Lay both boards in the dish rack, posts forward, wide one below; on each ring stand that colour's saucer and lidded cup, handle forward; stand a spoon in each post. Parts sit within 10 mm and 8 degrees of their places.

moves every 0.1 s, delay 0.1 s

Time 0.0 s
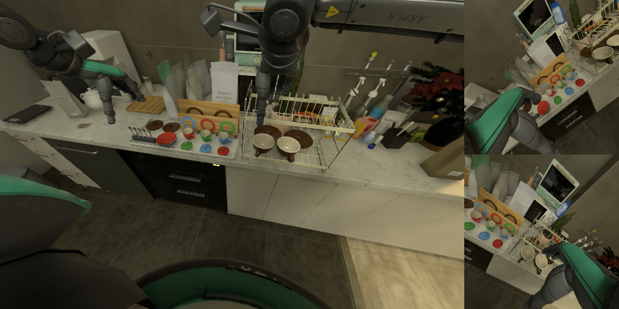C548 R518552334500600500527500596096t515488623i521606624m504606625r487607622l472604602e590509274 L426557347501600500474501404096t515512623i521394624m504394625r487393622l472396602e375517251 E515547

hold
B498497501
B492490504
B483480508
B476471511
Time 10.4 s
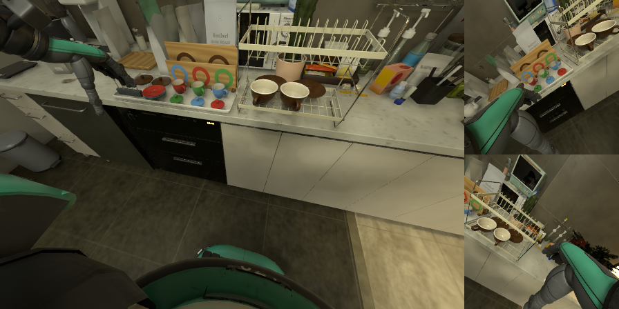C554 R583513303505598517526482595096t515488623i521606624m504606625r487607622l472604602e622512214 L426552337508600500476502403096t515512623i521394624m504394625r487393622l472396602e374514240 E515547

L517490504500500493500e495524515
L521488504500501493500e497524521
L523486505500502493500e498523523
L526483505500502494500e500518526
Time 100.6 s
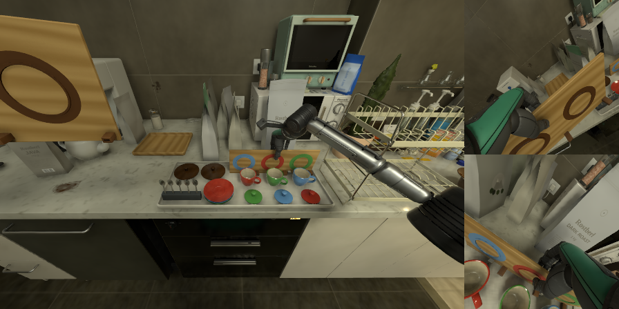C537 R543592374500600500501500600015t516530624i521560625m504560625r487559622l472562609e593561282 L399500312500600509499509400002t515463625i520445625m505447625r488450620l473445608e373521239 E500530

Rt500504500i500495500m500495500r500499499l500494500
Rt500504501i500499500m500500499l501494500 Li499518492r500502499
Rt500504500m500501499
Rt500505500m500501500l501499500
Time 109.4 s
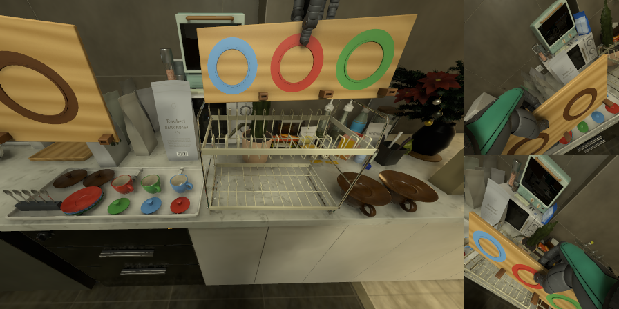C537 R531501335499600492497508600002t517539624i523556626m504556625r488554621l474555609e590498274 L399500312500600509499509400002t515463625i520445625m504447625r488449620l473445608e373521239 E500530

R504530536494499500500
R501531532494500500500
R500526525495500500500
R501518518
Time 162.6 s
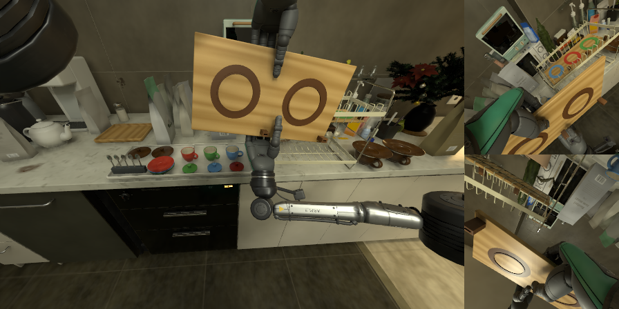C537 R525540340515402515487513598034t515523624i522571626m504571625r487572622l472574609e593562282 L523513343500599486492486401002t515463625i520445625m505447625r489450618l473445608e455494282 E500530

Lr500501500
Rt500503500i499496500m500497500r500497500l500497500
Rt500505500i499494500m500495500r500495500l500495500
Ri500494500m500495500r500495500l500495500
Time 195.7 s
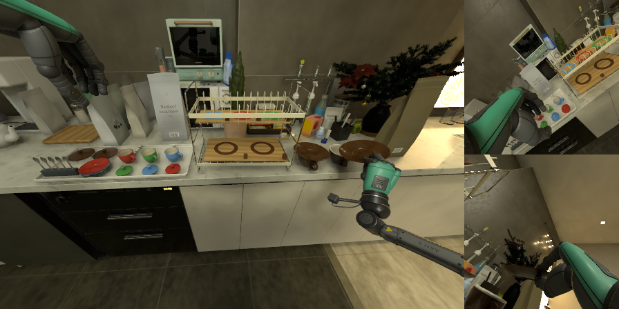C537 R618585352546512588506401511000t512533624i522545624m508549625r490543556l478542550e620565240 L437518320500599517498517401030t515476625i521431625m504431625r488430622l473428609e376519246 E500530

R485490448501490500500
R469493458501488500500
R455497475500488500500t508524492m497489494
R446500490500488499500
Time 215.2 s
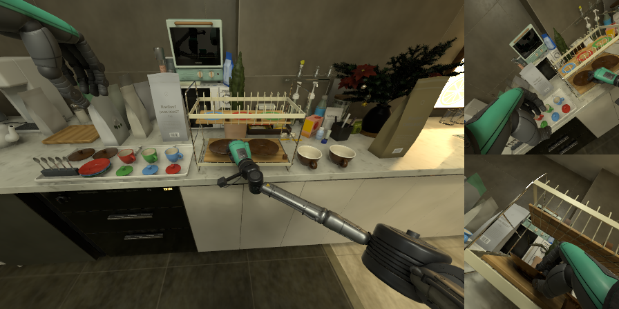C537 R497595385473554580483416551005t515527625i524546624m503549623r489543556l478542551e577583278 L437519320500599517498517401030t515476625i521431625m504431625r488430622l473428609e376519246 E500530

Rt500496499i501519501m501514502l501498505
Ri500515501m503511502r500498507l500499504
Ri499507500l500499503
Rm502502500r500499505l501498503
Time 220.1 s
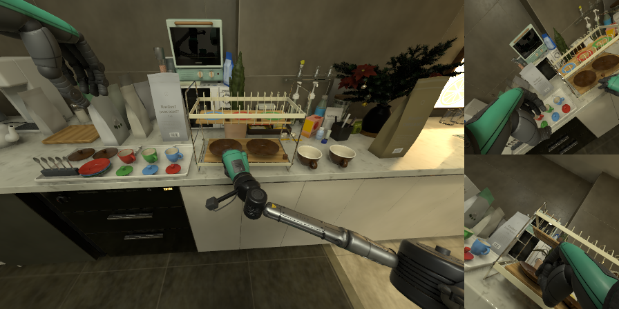C537 R491589360474559577482419556000t521544580i518546624m506544574r490540567l478539560e587584271 L437519320500599517498517401030t515476625i521431625m504431625r488430622l473428609e376519246 E500530

Ri500502501
hold
hold
R500500500
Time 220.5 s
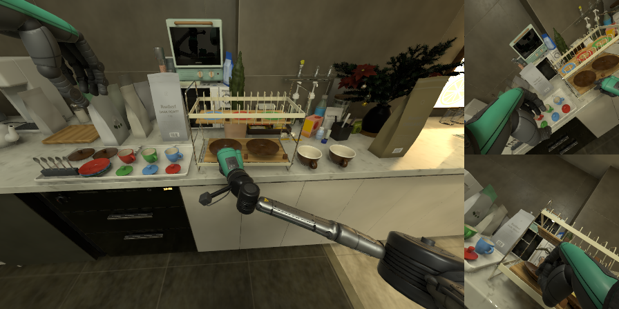C537 R488590361475562575481421559000t521544581i518547624m506544574r490540567l478539560e583583275 L437518320500599517498517402030t515476625i521431625m504431625r488430622l473428609e376519246 E500530

hold
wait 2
R501500513
R501503525
R501508526
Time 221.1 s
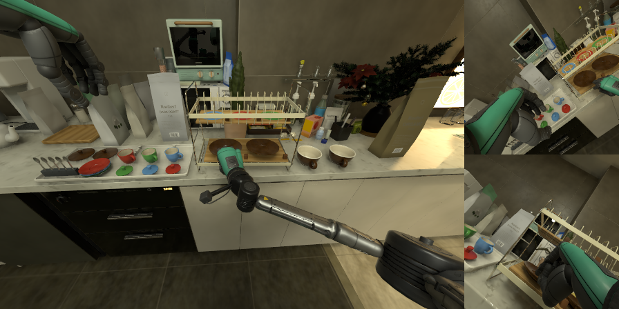C537 R488590365475562575481421559000t521544581i518548624m506544574r490540567l478539560e582583275 L437518320500599517498517402030t515476625i521431625m504431625r488430622l473428609e376519246 E500530

R500513518
R501513512
R501510509
R501505507
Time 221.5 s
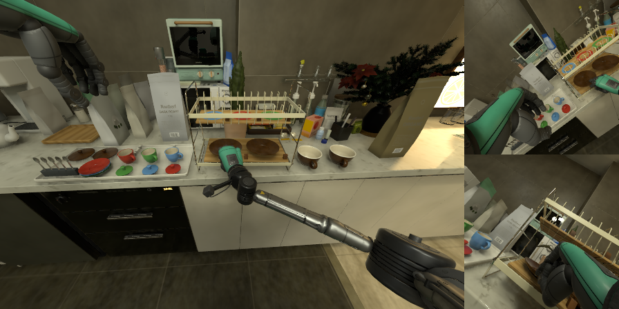C537 R489595372475562575481421559000t521544581i518548624m506544574r490540567l478539560e579584277 L437519320500599517498517401030t515476625i521431625m504431625r488430622l473428609e376519246 E500530

R501502507
R502500507e499496504
R501499506
R502499506
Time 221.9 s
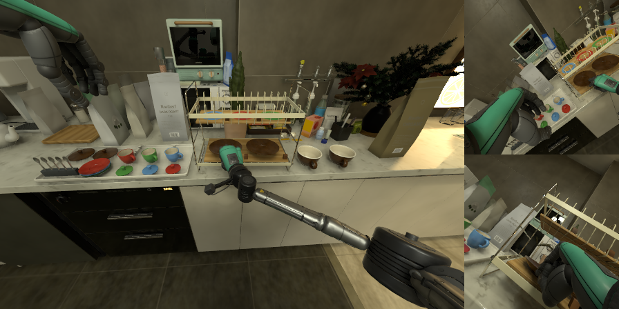C537 R489596374475562575481421559000t521544581i518547624m506544574r490540567l478539560e577584277 L437519320500599517498517401030t515476625i521431625m504431625r488430622l473428609e376519246 E500530

R502499507i499501500
R502499507
R501500506i499502501
R500500504i499503501
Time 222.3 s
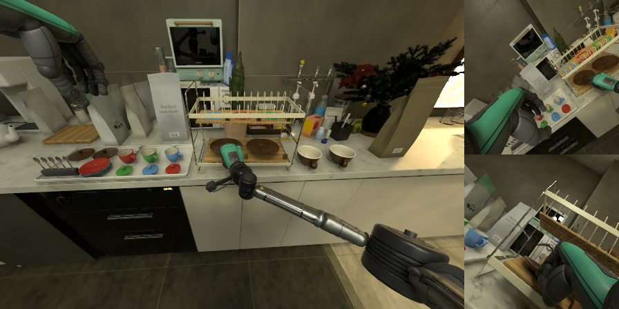C537 R490596377475562575481421559000t521544580i518545624m506544574r490540567l478539560e577583278 L437518320500599517498517402030t515476625i521431625m504431625r488430622l473428609e376519246 E500530

Ri499503501
R500499500i499503501
hold
hold
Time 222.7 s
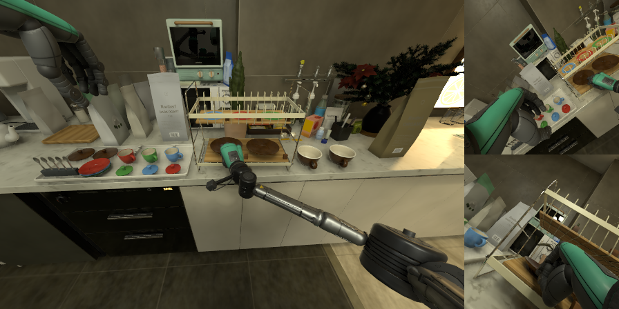C537 R490596378475562575481421559000t521544581i517548625m506544574r490540567l478539560e576583279 L437518320500599517498517402030t515476625i521431625m504431625r488430622l473428609e376519246 E500530

hold
R499498493i500499500
R498495485
R497488478
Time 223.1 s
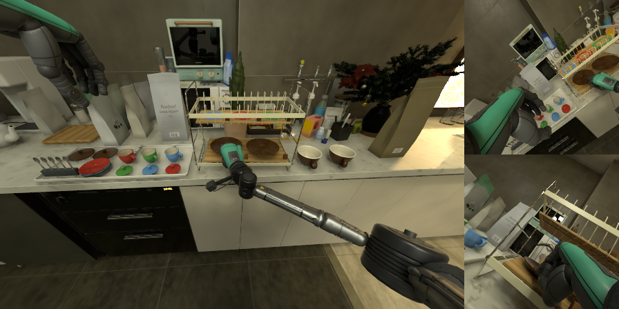C537 R489595376475562575481421559000t521544581i517549625m506544574r490540567l478539560e577583278 L437519320500599517498517401030t515476625i521431625m504431625r488430622l473428609e376519246 E500530

R497484473e511498497
R498485461e515499493
R499490452e516503488
R500494455e514506487
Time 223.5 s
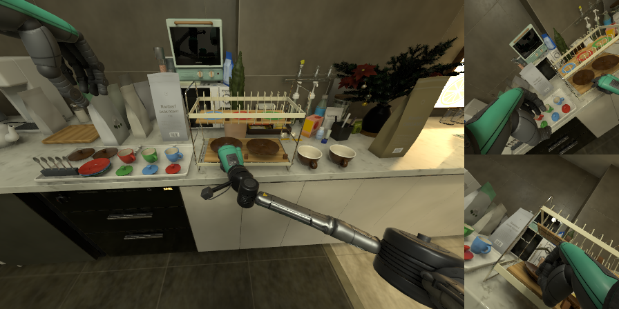C537 R488590363475561575481421559000t521544581i517548625m506544574r490540567l478539560e581583276 L437519320500599517498517401030t515476625i521431625m504431625r488430622l473428609e376519246 E500530

R500496465e509505490
R500498481499500500500
hold
hold
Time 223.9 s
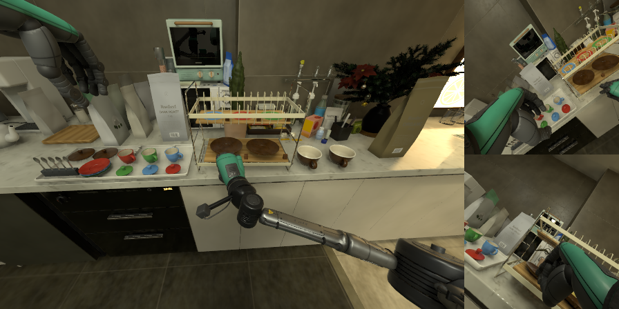C537 R488588352475562574481421559000t521544581i517548625m506544574r490540567l478539560e586585272 L437518320500599517498517402030t515476625i521431625m504431625r488430622l473428609e376519246 E500530

hold
hold
R516500504500502500500
R532501509500504500500
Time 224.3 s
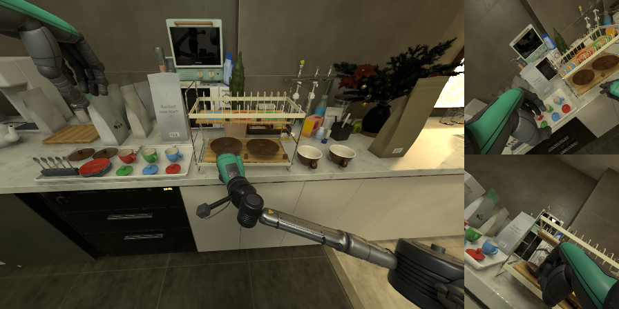C537 R489588352475562574481422559000t521544581i517548625m506544574r490540567l478539560e586585272 L437519320500599517498517401030t515476625i521431625m504431625r488430622l473428609e376519246 E500530

R547503513500505500500e528491486
R553503515500506500500e531488485
R556504516500506500500e531486484
R554504515500506500500e527487484
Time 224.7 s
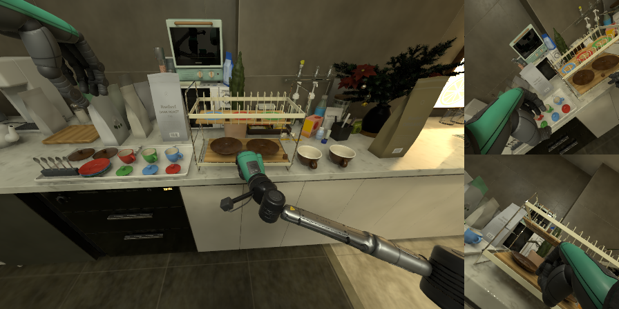C537 R508589357481562576486422560000t521544581i517548625m506544574r490540567l478539560e595581267 L437519320500599517498517401030t515476625i521431625m504431625r488430622l473428609e376519246 E500530

R544502513500505500500e521489486
R532501509500504500500e514492490
R517500505e507495495
hold
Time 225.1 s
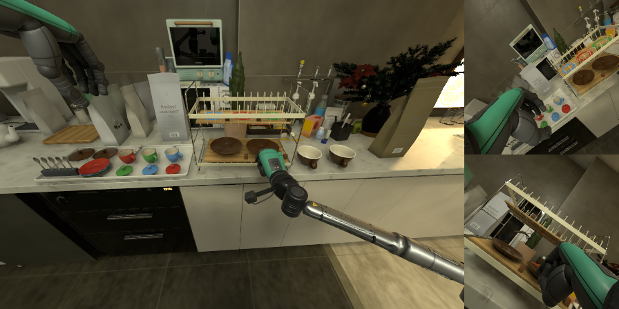C537 R524591361485562577490422561000t521544581i517548625m506544574r490540567l478539560e604577262 L437519320500599517498517402030t515476625i521431625m504431625r488430622l473428609e376519246 E500530

R501500500
hold
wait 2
R499499512501500500500
R499500524
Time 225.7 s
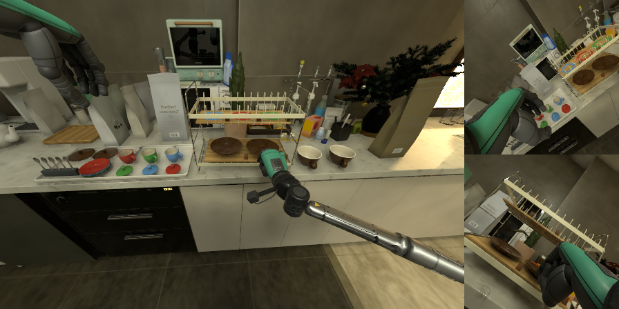C537 R525591362485562577490422561000t521544581i517548625m506544574r490540567l478539560e605577261 L437519320500599517498517401030t515476625i521431625m504431625r488430622l473428609e376519246 E500530

R499503529501501500500
R500507525
R500512517
R501513511e494503504
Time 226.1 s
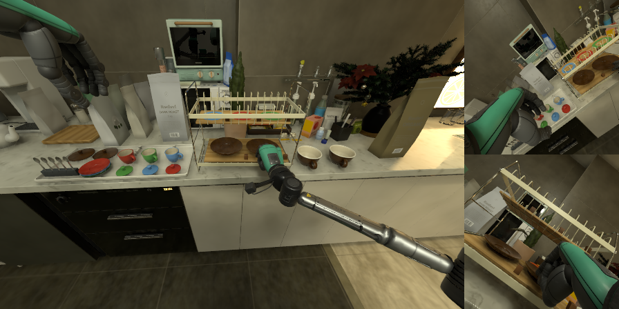C537 R525593372486561578490421561000t521544581i517548625m506544574r490540567l478539560e599579266 L437519320500599517498517401030t515476625i521431625m504431625r488430622l473428609e376519246 E500530

R501510506
R503503506
R503500506
R503499506
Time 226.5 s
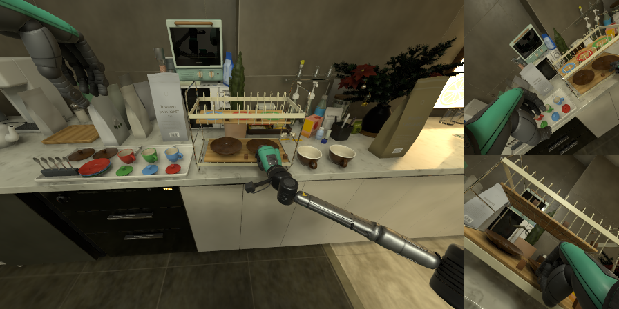C537 R525596375486561578490421561000t521544581i517548625m506544574r490540567l478539560e598579266 L437519320500599517498517402030t515476625i521431625m504431625r488430622l473428609e376519246 E500530

R503499505
R503499505
R503499506
R503499506i500500501
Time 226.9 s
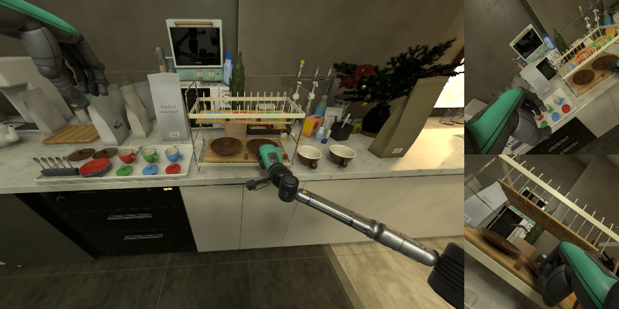C537 R526596378486561578490421561000t521544581i517547624m506544574r490540567l478539560e598579267 L437519320500599517498517402030t515476625i521431625m504431625r488430622l473428609e376519246 E500530

hold
hold
hold
R498499495
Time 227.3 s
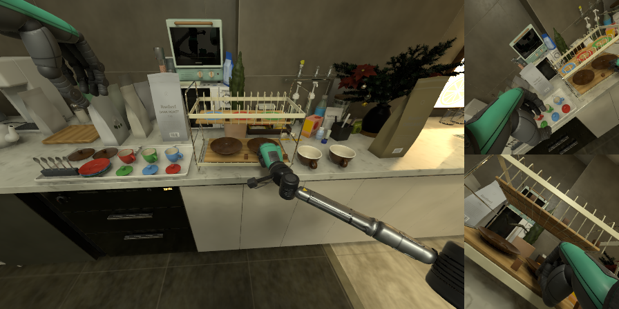C537 R527596379486561578490421560000t521544580i518546624m506544574r490540567l478539560e597579268 L437519320500599517498517401030t515476625i521431625m504431625r488430622l473428609e376519246 E500530

R496498490
R494492485
R494486481
R496485473e513493492
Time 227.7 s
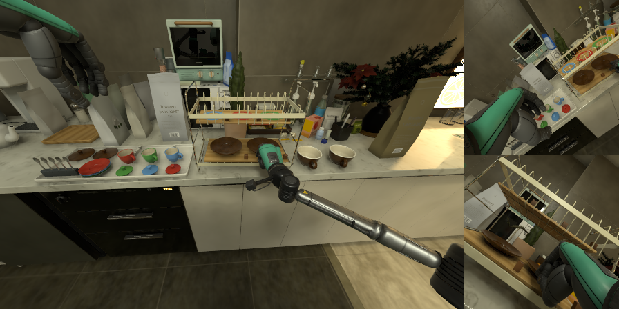C537 R525594375486561578490421560000t521544580i518546624m506544574r490540567l478539560e598579266 L437519320500599517498517401030t515476625i521431625m504431625r488430622l473428609e376519246 E500530

R498488464e516494487
R499492457e518495482
R500495456e517497481
R500497464e513497484
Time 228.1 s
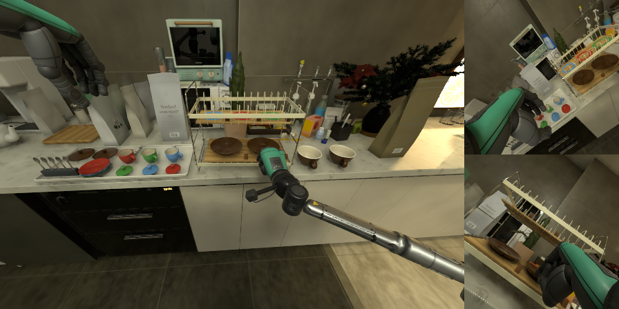C537 R524589360486561578490421560000t521544580i518546624m506544574r490540567l478539560e604577262 L437519320500599517498517401030t515476625i521431625m504431625r488430622l473428609e376519246 E500530

R500499474e509498489
R500499487
R500500495
hold
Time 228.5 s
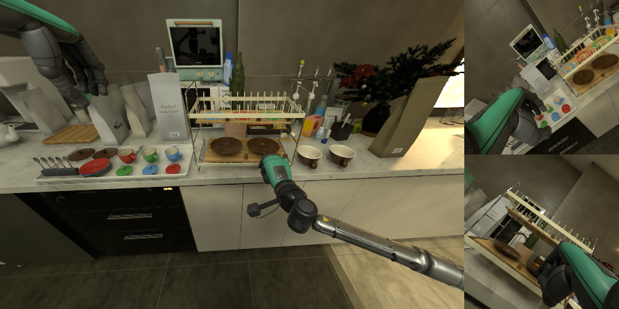C537 R524589351486561578490421560000t521544580i518546624m506544574r490540567l478539560e608576257 L437519320500599517498517401030t515476625i521431625m504431625r488430622l473428609e376519246 E500530

hold
hold
R500502512
R501504523
R501505527
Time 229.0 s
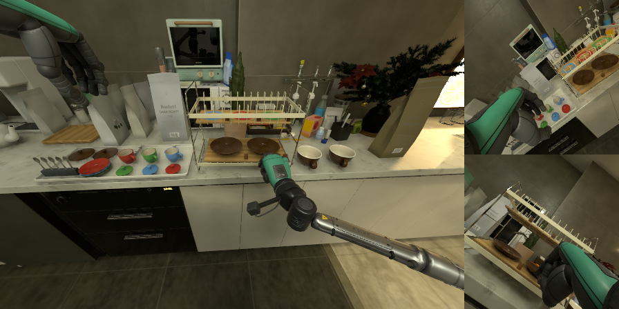C537 R524589354486561578490421560000t521544580i518546624m506544574r490540567l478539560e608576257 L437518320500598517498517402030t515476625i521431625m504431625r488430622l473428609e376519246 E500530

R501504521
R501502512
hold
R500499500
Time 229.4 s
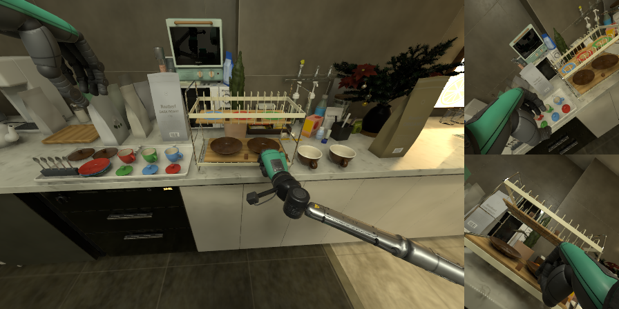C537 R525591361486561578490421561000t521544580i518546624m506544574r490540567l478539560e605577260 L437519320500599517498517401030t515476625i521431625m504431625r488430622l473428609e376519246 E500530

hold
hold
hold
R501499514
R501499528e490498514
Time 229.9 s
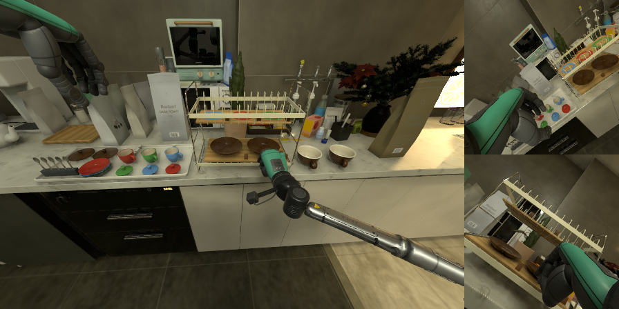C537 R525591361486561578490421560000t521544580i518546624m506544574r490540567l478539560e605577260 L437518320500599517498517401030t515476625i521431625m504431625r488430622l473428609e376519246 E500530

R502501535e487499517
R501505532e487501514
R502511523e488505508
R501514514501500500500e491506504
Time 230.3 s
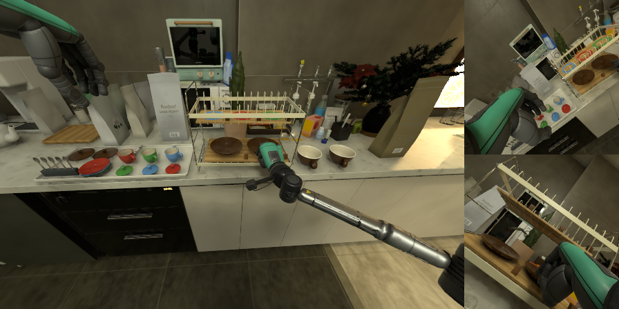C537 R525592374486561578490421561000t521544580i518546624m506544574r490540567l478539560e600577266 L437519320500599517498517401030t515476625i521431625m504431625r488430622l473428609e376519246 E500530

R502511508
R503505507
R504499507
R503500506
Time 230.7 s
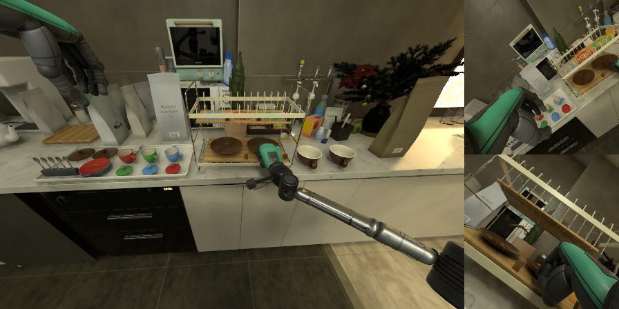C537 R526596378486561578490421560000t521544580i518546624m506544574r490540567l478539560e598579267 L437518320500599517498517402030t515476625i521431625m504431625r488430622l473428609e376519246 E500530

hold
R501499501
Ri499502501
hold
hold
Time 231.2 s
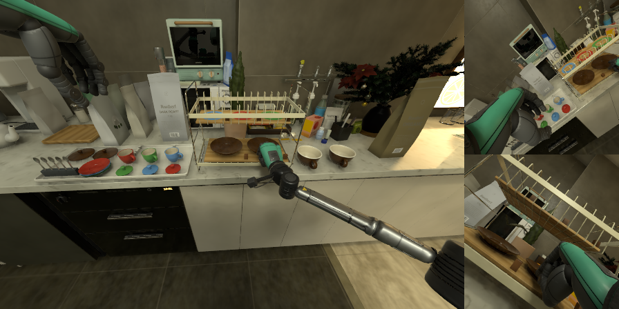C537 R527596379486561578490421560000t521544580i517546624m506544574r490540567l478539560e597579268 L437518320500599517498517402030t515476625i521431625m504431625r488430622l473428609e376519246 E500530

hold
hold
R498499495
R496497490
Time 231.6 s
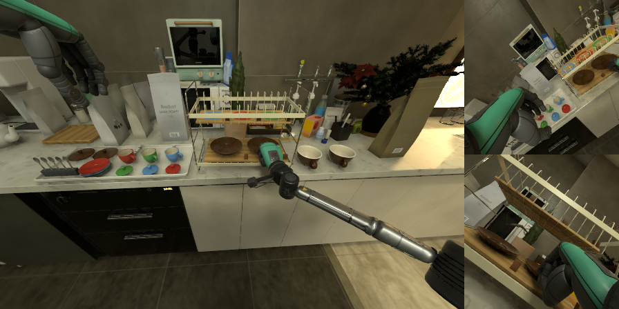C537 R527595379486561578490421560000t521544581i517548625m506544574r490540567l478539560e597579268 L437519320500599517498517401030t515476625i521431625m504431625r488430622l473428609e376519246 E500530

R496490486
R497483482
R499484472
R499490460e518493484
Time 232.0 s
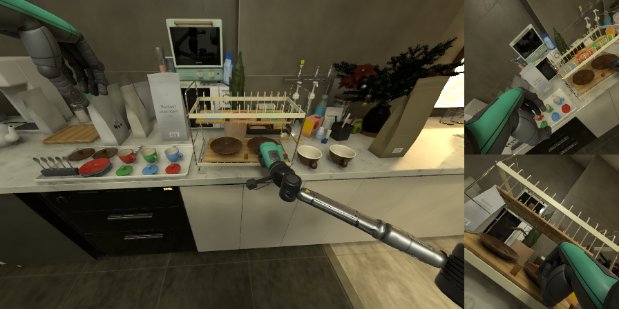C537 R526591373486561578490420560000t521544581i517548625m506544574r490540567l478539560e600578266 L437519320500599517498517401030t515476625i521431625m504431625r488430622l473428609e376519246 E500530

R500495454e520494480
R500497455e518495480
R500498464
R500498475
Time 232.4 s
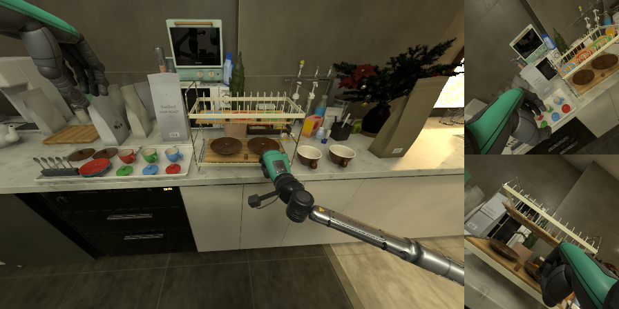C537 R525589356486561578490421560000t521544581i517548625m506544574r490540567l478539560e607576259 L437519320500599517498517401030t515476625i521431625m504431625r488430622l473428609e376519246 E500530

R500499487
hold
hold
hold
R503495498496502500500
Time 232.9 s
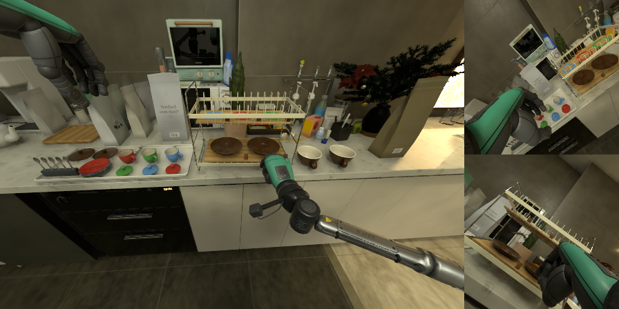C537 R526588351486561578490421560000t521544581i517548625m506544574r490540567l478539560e609575256 L437519320500599517498517401030t515476625i521431625m504431625r488430622l473428609e376519246 E500530

R507490496492505501500
R510485493488508501500
R512483492485510500500
R512482492483510500500
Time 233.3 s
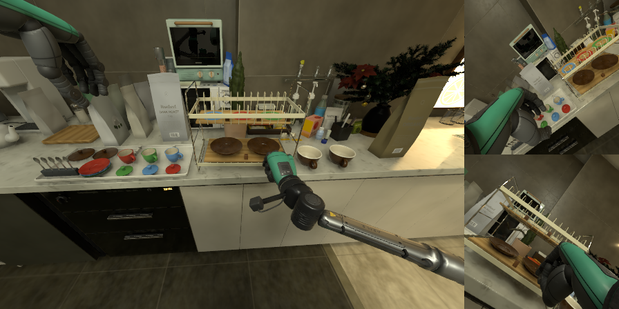C537 R528585349490568573495426567000t521544581i517548625m506544574r490540567l478539560e610573257 L437519320500599517498517402030t515476625i521431625m504431625r488430622l473428609e376519246 E500530

R512481492483510500500
R513481492483510500500
R513480491483510500500e495487517
R515477490483510500500e496485517
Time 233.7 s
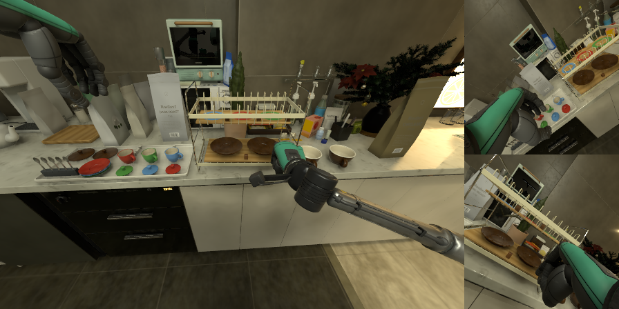C537 R534579346499582557506444582000t521544581i517548625m506544574r490540567l478539560e609569262 L437519320500599517498517401030t515476625i521431625m504431625r488430622l473428609e376519246 E500530

R517472487483509500500e496483516
R520464483484507500500e499481512
R522458480485505500500e501478510
R523454479487502500500
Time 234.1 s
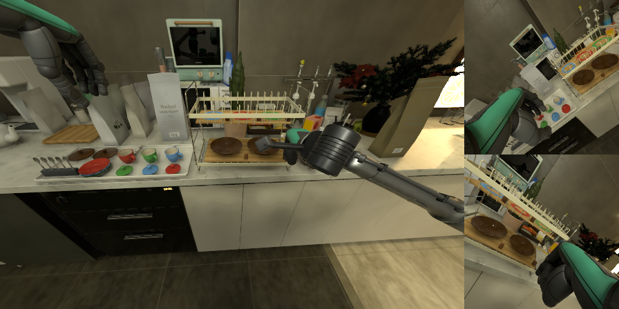C537 R541568340504593536517464592000t521544581i517548625m506544574r490540567l478539560e608562267 L437519320500599517498517401030t515476625i521431625m504431625r488430622l473428609e376519246 E500530

R522453479490499500500
R521452480494496500500e511473495
R521452480496494500500e515467489
R521451480497493500500e517464484
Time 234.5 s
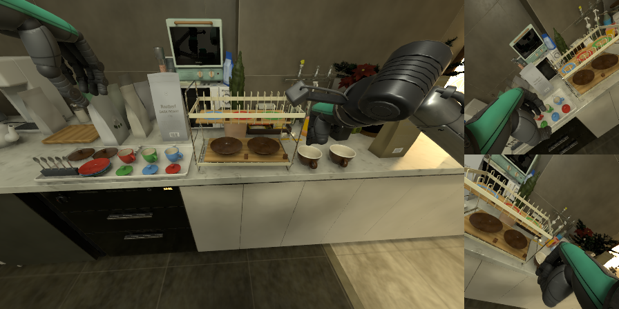C537 R549550331504597523516477596000t521544581i517548625m506544574r490540567l478539560e611553268 L437518320500599517498517401030t515476625i521431625m504431625r488430622l473428609e376519246 E500530

R520451480497493501500e515465483
R519451481497493501500e511468485
R518455482497493501500e508474487
R515462486498494500500e505481491
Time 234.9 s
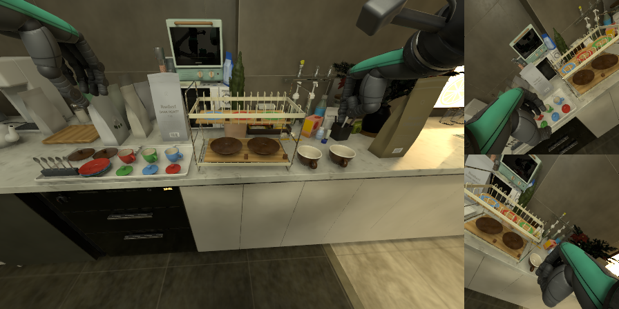C537 R557530323502598519507480598000t521544581i517548625m506544574r490540567l478539560e617539262 L437519320500599517498517401030t515476625i521431625m504431625r488430622l473428609e376519246 E500530

R511473489499496500500e502485494
R506486494499498500500
hold
hold
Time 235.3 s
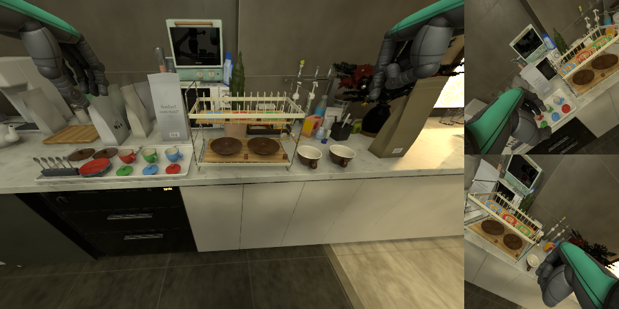C537 R562519318500598517501483598000t521544581i517548625m506544574r490540567l478539560e618533259 L437519320500599517498517401030t515476625i521431625m504431625r488430622l473428609e376519246 E500530

hold
hold
B500502500
B502506500
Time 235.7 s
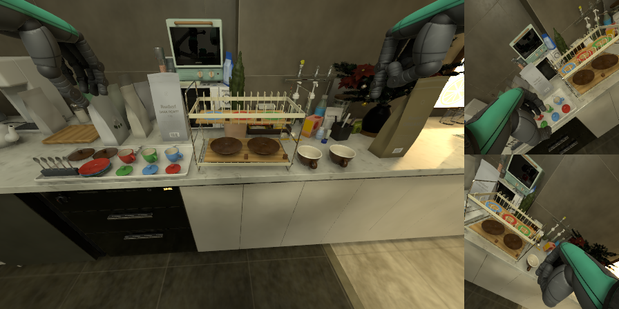C537 R562519318500598517501483598000t521544581i517548625m506544574r490540567l478539560e618533259 L437518320500599517498517402030t515476625i521431625m504431625r488430622l473428609e375519246 E500530

B503514501
B505523501
B507531501
B509538501
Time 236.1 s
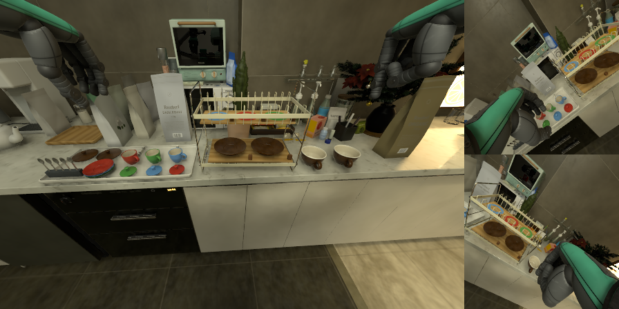C537 R562519319500598517501483598000t521544581i517548625m506544574r490540567l478539560e617533259 L437518320500598517498517402030t515476625i521431625m504431625r488430622l473428609e375519246 E500530

B510545502
B512551502
B513557502
B514562502
